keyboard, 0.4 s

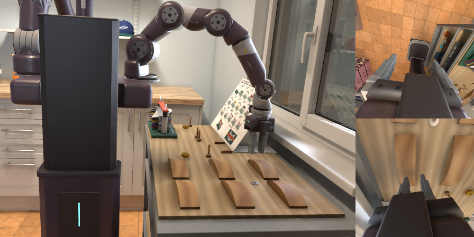R 307 370 1118, -1 100 1, -95 -1 -31, 30. L -486 164 1487, 0 100 0, 99 0 14, 94. Base. Camera 455, 1 24 97, 100 -6 0

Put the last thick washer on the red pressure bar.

R> d8 f2 s12 e2
